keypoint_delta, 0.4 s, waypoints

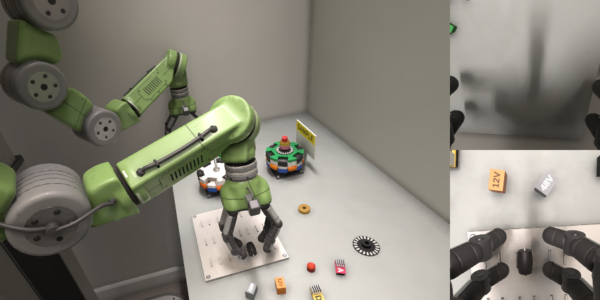R 7 465 403, 5 97 -24, -98 0 -21, 32, tips 18 -24 146, 18 24 146, -18 25 146, -18 -24 146. L -182 472 917, 0 100 0, -96 0 -28, 122, tips 18 69 147, 18 -69 147, -18 -68 147, -18 69 147. Base. Camera 513, -5 51 86, 99 10 0

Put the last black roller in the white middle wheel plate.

R501519499478500496521500505t500512500i500488500m500488500r500512500 L500500500504500502496500499t500499500i500501500m500500500r500500500 B500500500
